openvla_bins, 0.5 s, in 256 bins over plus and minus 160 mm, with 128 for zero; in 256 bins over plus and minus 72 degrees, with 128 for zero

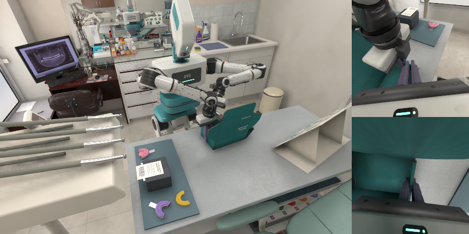R 178 122 1053, 4 82 58, -92 25 -29, 9. L 164 36 1050, -41 91 -5, -79 -33 52, 7. Base. Camera 742, -4 -82 -58

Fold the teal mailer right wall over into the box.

128 136 133 128 128 128 17 127 143 138 128 129 128 8 128 128 128
